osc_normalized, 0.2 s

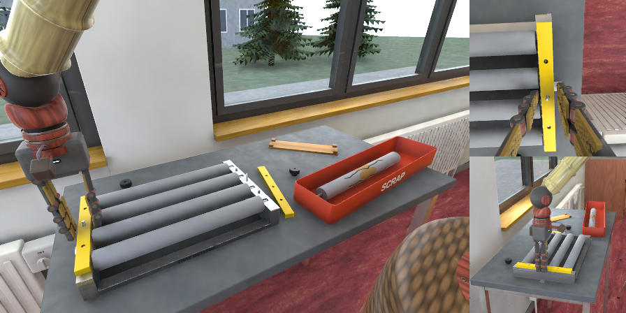R 637 337 917, 1 0 -100, 25 97 0, 33. Camera 141 354 1254, 68 -57 -46, -66 -75 -3

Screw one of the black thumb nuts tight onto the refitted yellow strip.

[0.002, 0.001, 0.079, 0.000, 0.000, 0.000, 0.34]
